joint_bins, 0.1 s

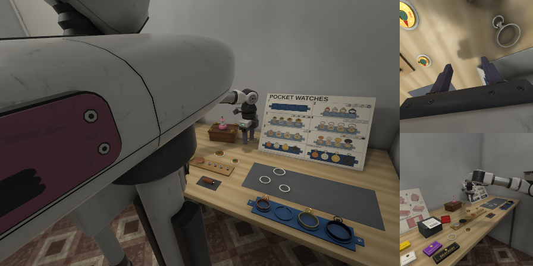R joints -40 104 101 87 75 81 -125, 810 -23 70, 0 0 -100, 99 -15 0, 59. Torso joints 585. Base. Camera 6 -291 548, 73 51 -45, 52 -84 -11

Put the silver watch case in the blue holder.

138 124 130 103 128 131 139 138 128 128 128 128
